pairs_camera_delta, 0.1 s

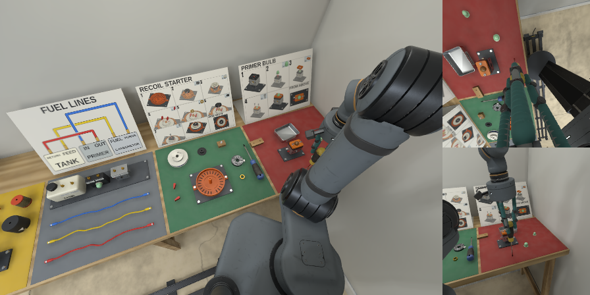R 376 24 689, 11 50 86, 77 50 -39, 34. Camera 772, 0 -54 -84

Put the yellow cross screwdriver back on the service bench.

position x=+0 y=+0 z=+0
